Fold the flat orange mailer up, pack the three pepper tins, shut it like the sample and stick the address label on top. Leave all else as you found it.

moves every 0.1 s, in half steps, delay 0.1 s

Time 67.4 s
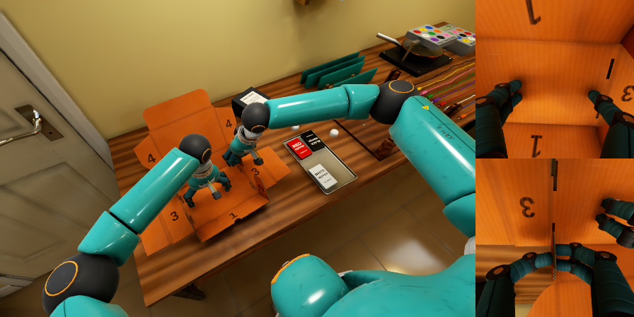C555 R500648352479596517421494439000t500490627i512506631m488504630e586579343 L477653325501600501415501448103t500561644i512441646m488440646e442593258

R504530490498500499500
R502524497
R500522500498498499500
hold
R497518501
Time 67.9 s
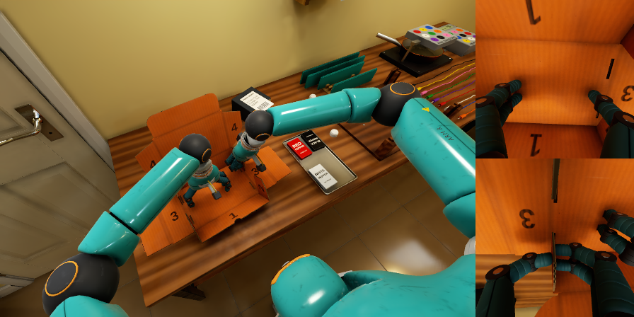C555 R502650350478596518421494439000t500489627i512505631m488504630e587580343 L477653325501600501415501448103t500561644i512441646m488440646e442593258

hold
Rt500507498i500492495m500495498
R497516501t500501500i500498500m500499500
Rt500499500i500501500m500501500
Rt500498500i500503500m500503500
R498510503t500496500i500504500m500504500
Rt500493501i500509499m500509500
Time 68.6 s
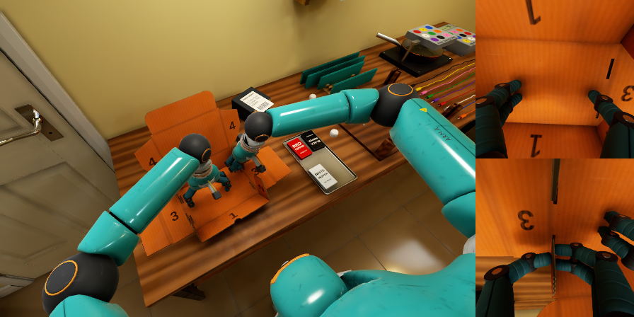C555 R501652350479596517421494439002t500487628i512507631m488506630e587581343 L477653325501600501415501448103t500561644i512441646m488440646e442593258

Rt500487503i500516500m500516501
Rt500491502i500513500
R499504502t500495501
hold
hold
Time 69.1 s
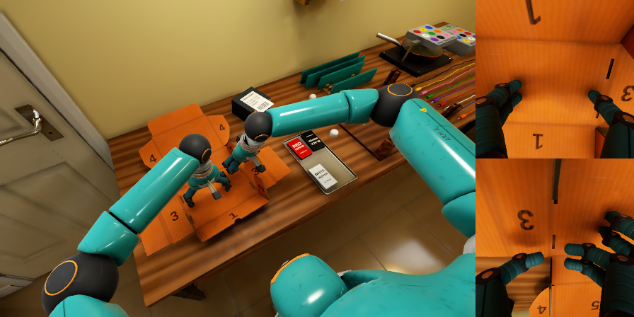C555 R501652350479596517421494439029t500476630i512522631m488522631e587581343 L477653325501600501415501448103t500561644i512441646m488440646e442593258

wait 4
R499506502
hold
hold
hold
R489496517497502498500
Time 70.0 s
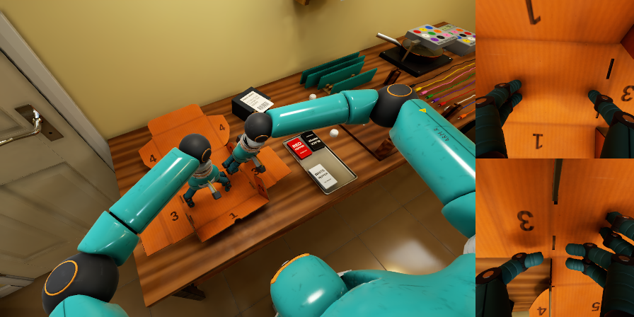C555 R502653350479596517421494439030t500476630i512523631m488523631e587581343 L477653325501600501415501448103t500561644i512441646m488440646e442593258

R482488531495506497500
R478482538494506498500
R479484541492506497500
R478482543493506496500
R478484538495506497500
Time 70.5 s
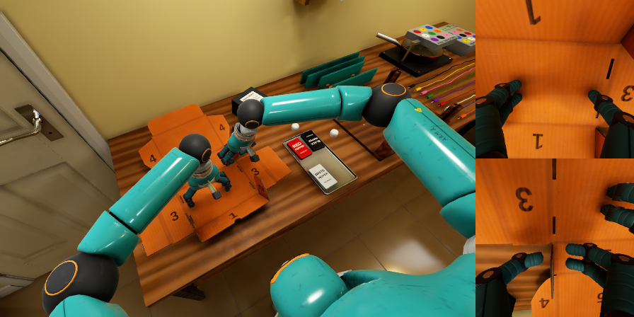C555 R497649359482597513418492443030t500476630i512523631m488523631e580580342 L477653325501600501415501448103t500561644i512441646m488440646e442593258

R485492524497504498500
hold
Lt500497501
R501502503
hold
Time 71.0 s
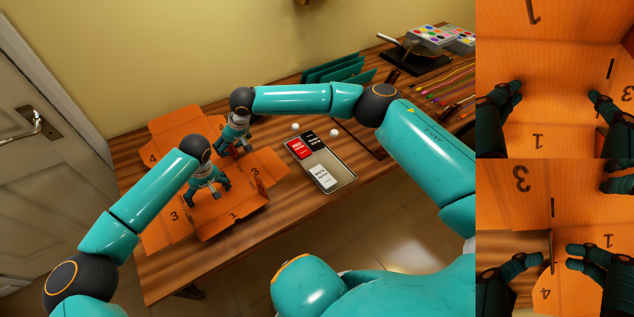C555 R495647363484598512417493445030t500476630i512523631m488523631e577580341 L477653325501600501415501448103t500561644i512441646m488440646e442593258

Lm500503501
Lt500495502i500502501m500504501
R498502503
Li500503501
Lt500493501m500505501
Li500504501m500506501
Lt500492501
Rt500507500i500495500m500495500
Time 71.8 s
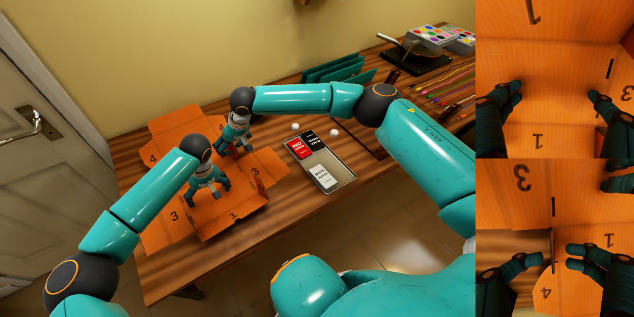C555 R495647363484598512417493445030t500476630i512523631m488523631e577580341 L477653325501600501415501448103t500561645i512441646m488440646e442593258

R499500502 Lt500493501
Ri500495500m500495500
Rt500503500i500495500m500495500 Lm500505501
Ri500495500m500495500
Rt500502500i500495500m500495500 Lt500494501
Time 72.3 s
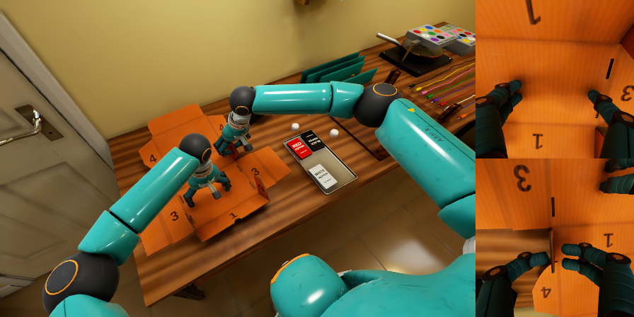C555 R495646363484598512417493445015t500483630i512516631m488515631e577580342 L477653325501600501415501448103t500561645i512441646m488440646e442593258

Rt500503500i500495500m500495500
Rt500504500i500495500m500495500 Li500503501
R498504503t500504500i500495500m500495500
Rt500504500i500495500m500495500
R499504502t500504500i500495500m500495500
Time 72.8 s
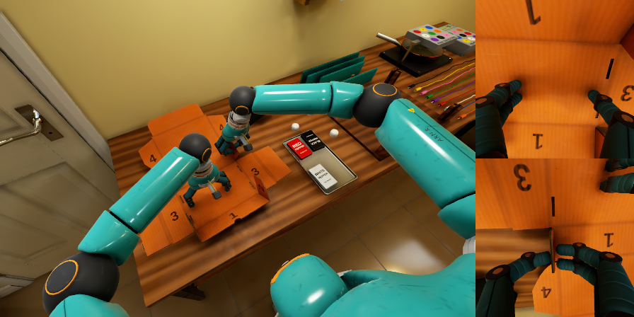C555 R495646363484598512417493445003t500488630i512508631m488508631e577580341 L477653325501600501415501448103t500561645i512441646m488440646e442593258

Rt500505499i500496499
Rt500502498m500498499
R504500493t500507494i500494496m500494495
R513498480502500501500t500512490i500490493m500489492
R520498472503500502500t500513490i500489492m500489493
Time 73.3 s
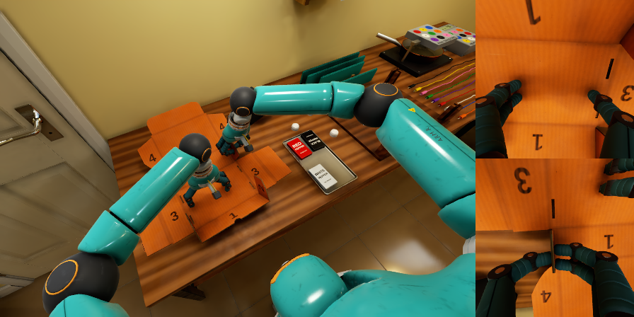C555 R496646361483598513417493445000t500490629i512505631m488505629e579580342 L477653325501600501415501448103t500561645i512441646m488440646e442593258

R523500467503500502500t500514491i500488493m500489494e532488506
R524508466502502501500i500489493
R524514466502502501500t500514490
R523520467i500489492
R523524472501500498500
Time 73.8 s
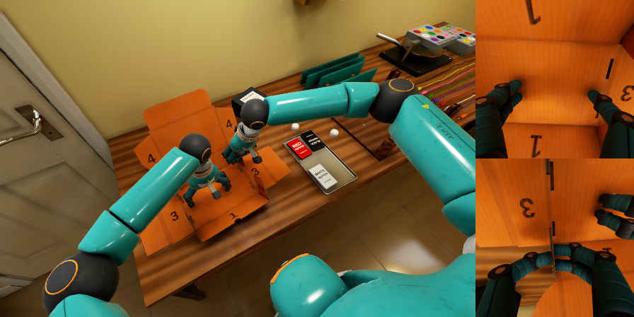C555 R501647352480597516417492444000t500490630i512505631m488506629e586578343 L477653325501600500415501448103t500561645i512441646m488440646e442593258

R520526477501502498500
R516526482500502500500
R513524487
R511522490498502499500
R509518494
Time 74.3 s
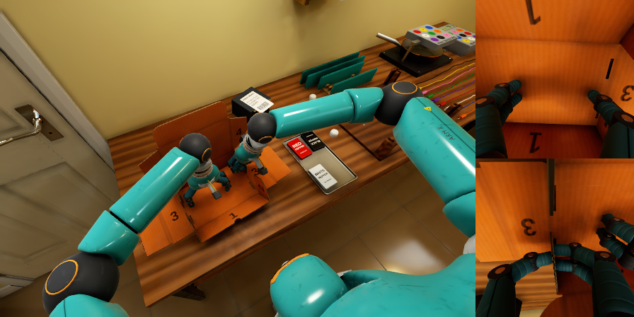C555 R504651348479596518417493444000t500490629i512505631m488506629e589580343 L477653325501600501415501448103t500561645i512441646m488440646e442593258

hold
hold
R506514499i500488491m500489496 L495492492499498497500
R506518499 L493460486502496494500
L493418481505496492500e466460476
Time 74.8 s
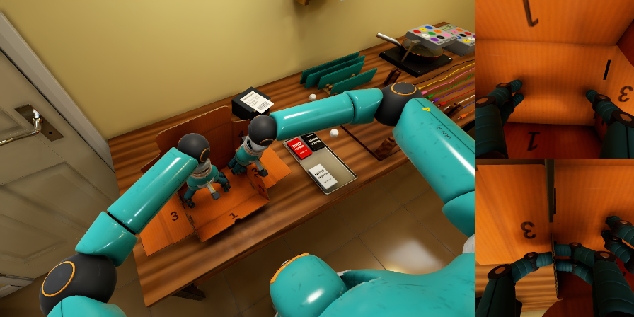C555 R504652348479596518417493444000t500491629i512505631m488506629e589581343 L476649323503600501415503447095t500556646i512443647m488444647e440592257

L487396473507494485500t500503500i500499500m500498500
L456410453509478475500
L427440432509462460500
L407464422509450449500
L403484422507442440500
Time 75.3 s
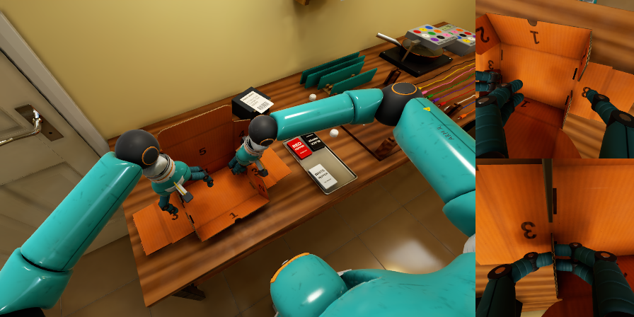C555 R504652348479596518417493444000t500491629i512505631m488506630e589581343 L463629309529595514436530429099t500559646i512443647m488443647e422588232

L420518444494436427500
R506516499498500499500 L438548467484434414500
L455572488478436408500e509580437
L463582498474436407500
Rt500513492i500487490 L471586501472436406500
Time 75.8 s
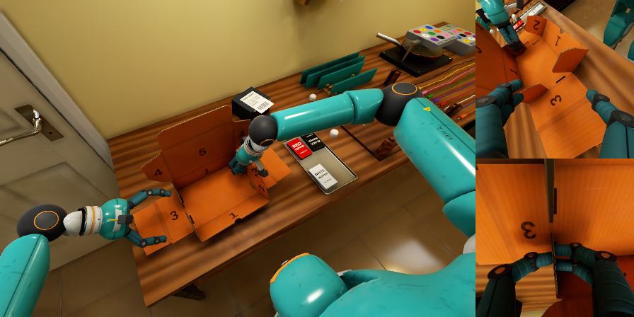C555 R504652348479596519417493444000t500491629i512505631m488506630e589581343 L448640301574556536518536408099t500559646i512443647m488442647e419606207

L475580498474442410500
L484550499486464444500
L494520501494486480500
hold
hold
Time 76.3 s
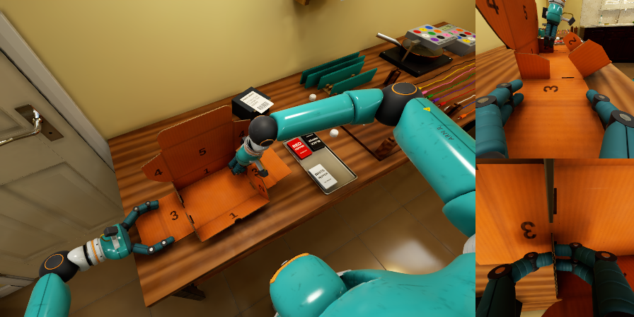C555 R504652348479596519417493444000t500491628i512505631m488506630e589581343 L444650302580527554553510416099t500559646i512443647m488442647e426620202

hold
hold
L502500501
L502498501
hold
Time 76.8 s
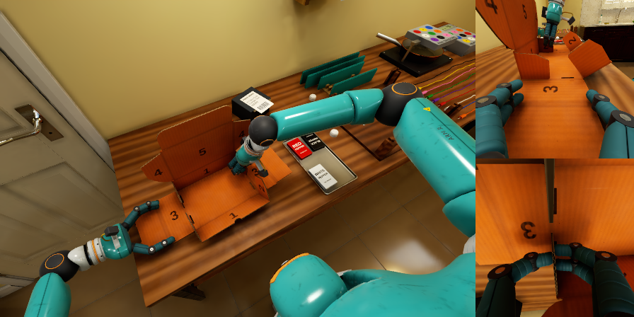C555 R504652348479596519417493444000t500491628i512505630m488506630e589581343 L444650302580527553553510416099t500559646i512443647m488442647e425620202

hold
hold
Lt500503499i500497499m500497499
Lt500514497i500485497m500485497
Lt500530490i500473492m500473492
Ri500486489 Lt500535484i500462485m500463485
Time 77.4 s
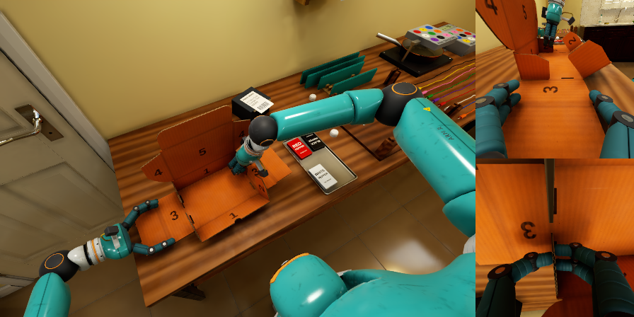C555 R504652348479596519417493444000t500491628i512505630m488506630e589581343 L444650302580527553553510416126t500573643i512429644m488429644e425620202

Lt500528483i500472486m500472486
Lt500516488i500482488m500481488
hold
Lm500496497
hold
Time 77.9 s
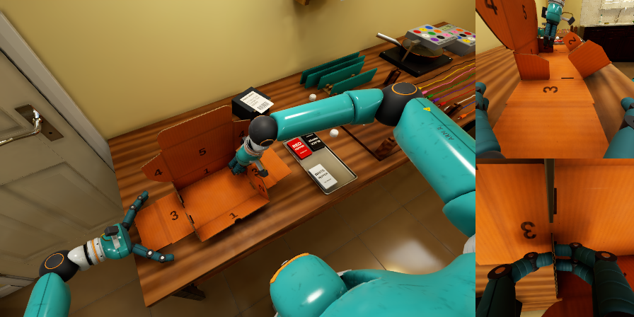C555 R504652348479596519417493444000t500491628i512505630m488506630e589581343 L444650302580527553553510416126t500602626i512400630m488398629e425620202

L509502508
L526502519502500501500
L543502530502500504500
L556502538502502504500
L563502543502502504500e508508524
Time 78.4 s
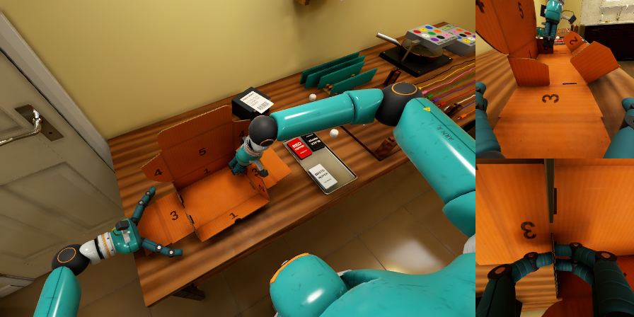C555 R504652348479596519417493444000t500491628i512505630m488506630e589581343 L453650307580528553552512416126t500602626i512400630m488398629e427622205

L565504544502500504500e508508524
L555502533504500505500e507508519
Rt500512493i500486488 L539500518504500505500
L523500505
L510500499499500502500
